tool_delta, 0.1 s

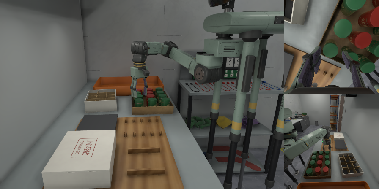R -15 329 1077, 0 100 0, 86 0 50, 57. Base. Camera 440, 0 30 95, 100 1 0

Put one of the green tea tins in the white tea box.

R500499503500500500500
